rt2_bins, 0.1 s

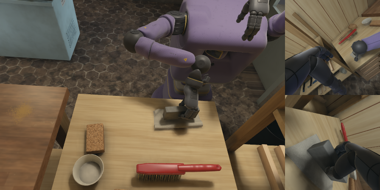R 591 -245 51, 6 -41 -91, 99 14 1, 22, tips 17 22 106, 26 59 106, 7 59 106. L 408 -73 333, 0 0 -100, -100 0 0, 83, tips 17 11 104, 26 -92 107, 7 -92 107. Camera 1003 -446 694, -60 5 -80, -2 100 7

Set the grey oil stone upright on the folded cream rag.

0 128 127 127 128 128 128 234 128 128 128 128 128 128 128 128 128 128 128 128 128 128 128 0 128 128 128 128 128 128 128 128 128
